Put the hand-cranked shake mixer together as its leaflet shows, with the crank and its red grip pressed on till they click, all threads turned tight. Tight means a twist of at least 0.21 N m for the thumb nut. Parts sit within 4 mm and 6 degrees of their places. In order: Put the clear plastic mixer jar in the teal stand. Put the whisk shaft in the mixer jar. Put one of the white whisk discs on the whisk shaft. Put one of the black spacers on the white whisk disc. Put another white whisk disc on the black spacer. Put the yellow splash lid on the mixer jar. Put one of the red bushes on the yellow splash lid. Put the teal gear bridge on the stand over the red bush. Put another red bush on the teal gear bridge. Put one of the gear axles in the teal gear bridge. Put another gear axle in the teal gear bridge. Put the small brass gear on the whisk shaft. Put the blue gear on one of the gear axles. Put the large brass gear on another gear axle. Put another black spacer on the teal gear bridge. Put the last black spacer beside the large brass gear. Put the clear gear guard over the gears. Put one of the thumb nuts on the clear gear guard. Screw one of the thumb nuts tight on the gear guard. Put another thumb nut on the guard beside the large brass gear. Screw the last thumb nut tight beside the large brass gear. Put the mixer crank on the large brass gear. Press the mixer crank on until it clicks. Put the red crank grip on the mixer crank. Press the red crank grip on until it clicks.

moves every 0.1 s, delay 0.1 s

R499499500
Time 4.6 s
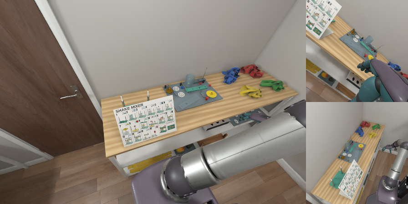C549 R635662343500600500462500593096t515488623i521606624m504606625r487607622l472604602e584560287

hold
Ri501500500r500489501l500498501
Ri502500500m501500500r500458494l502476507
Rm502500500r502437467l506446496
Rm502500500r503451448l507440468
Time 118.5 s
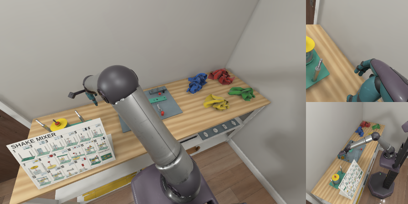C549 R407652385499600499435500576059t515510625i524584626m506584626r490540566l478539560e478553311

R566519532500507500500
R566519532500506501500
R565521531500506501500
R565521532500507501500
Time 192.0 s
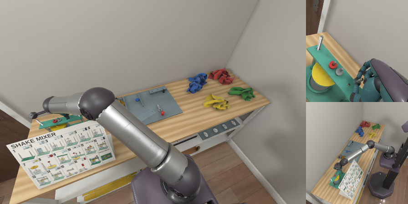C549 R365661362499600501444498583008t518530606i518563608m506545563r490543556l478542551e458571309

hold
R501503496
R500506493501500500500
R500508492
R500508494
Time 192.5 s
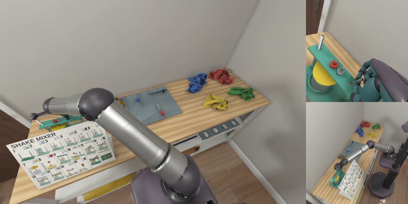C549 R365663361499600502444498583008t518530606i518563608m506545563r490543556l478542551e457571308

R501509497
R502510499
R502510499
R502508499
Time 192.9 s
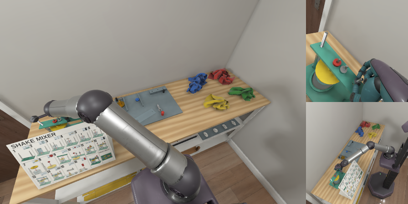C549 R365666360499600502444498583008t518530606i518563608m506545563r490543556l478542551e456573308

R501505499
hold
hold
R501499500500500500500
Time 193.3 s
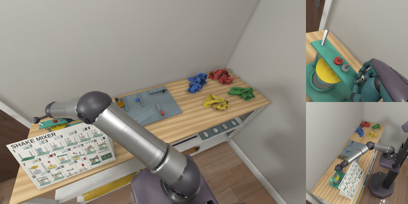C549 R364667360499600502444498583008t518530606i518563608m506545563r490543556l478542551e455573308

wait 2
R502498499t500503499i501493497
R502497499t500501500i500498499
R502496499t500499500i500501500
R502494499t500497500i500503500
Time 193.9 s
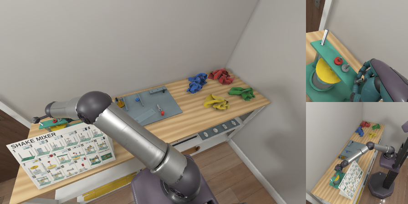C549 R365667360499600502444498583009t518530607i518563608m506545563r490543556l478542551e456573308

R502484499t499495500i499505500
R502470500t500498500i500502500m500499503r500499502l500499501
R507455502500499500500t499496500i499505500m500499506r500498504l501498503
R514447506500498500500m500499507r500497505l501497504
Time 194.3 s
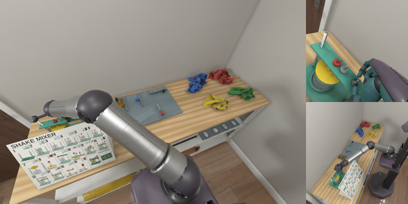C549 R365662360499600502444498583014t517526607i517567608m506544565r490543557l478541552e458570307

R530456513m500500506r500499506l500499505
R545473520499497500500m500500505r500500504
R556496525499497499500r500501503l500500503
R559513527499497499500m500500502r500500502
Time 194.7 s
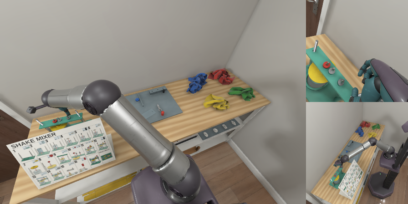C549 R374650365499600502442498581019t517523607i517571608m506543573r490541563l478539557e468560310

R559525526500497500500r500500502l501500502
R558532526500497500500
R556536525500497500500r500499501
R555539524499497500500
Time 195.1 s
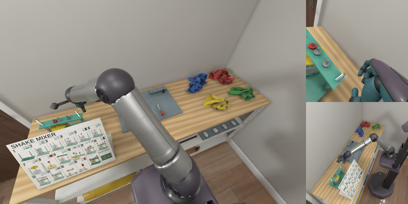C549 R391657373499600502439498579019t517523607i517571608m506543574r490541565l479539559e475557314

R554542524
R553543524499498500500
R552545523500497500500
R550545522500497500500
